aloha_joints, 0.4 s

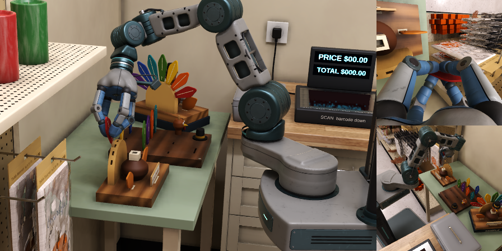R joints 55 -27 24 94 -67 51 -1, 550 -95 181, 14 58 -80, 81 39 43, 5, tips 0 -12 155, 12 0 156, 0 12 156, -12 0 156. Torso joints 582. Camera 461 1396 721, -7 -94 -33, -100 6 4
[0.963, -0.478, 0.411, 1.639, -1.177, 0.889, -0.024, 0.03, 0.000, -0.012, 0.155, 0.012, 0.000, 0.156, 0.000, 0.012, 0.156, -0.012, 0.000, 0.156, 0.582]

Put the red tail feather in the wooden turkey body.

[0.859, -0.664, 0.291, 1.749, -0.698, 0.962, -0.148, 0.00, 0.000, -0.001, 0.149, -0.008, 0.000, 0.144, 0.000, -0.008, 0.144, 0.008, 0.000, 0.144, 0.582]
